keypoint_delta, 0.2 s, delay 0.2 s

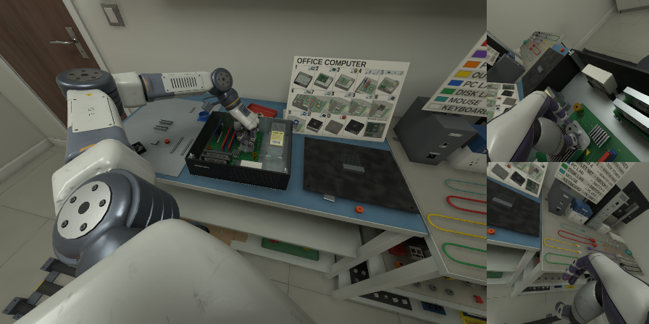R 454 322 -7, 0 100 0, 71 0 70, 37, tips 15 20 124, 24 73 125, 6 73 125, -10 40 66, -22 39 60. L 11 445 503, 0 100 0, -90 0 44, 5, tips 17 -32 124, 16 -61 125, 7 -45 63, -10 -42 56, -22 -42 51. Base. Head 45 48. Camera 508, 0 74 67, 100 0 0

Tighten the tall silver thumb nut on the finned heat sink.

R501500500496500498503500504t500500500i500500500m500500500r500500500l500500500 L500501500521500508481500490t498485495i502514495m500500500r500499500l501501500 B500500500 E499500
